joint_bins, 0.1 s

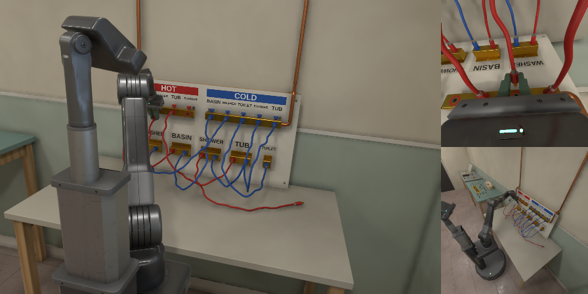R joints -30 43 45 -15 66 32, 742 254 1108, 50 1 -87, 0 100 0, 16. Torso joints 397. Base. Camera -701 -380 1531, 92 19 -34, 23 -97 6

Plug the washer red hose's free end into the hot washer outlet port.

128 130 125 128 129 127 1 128 128 128 128
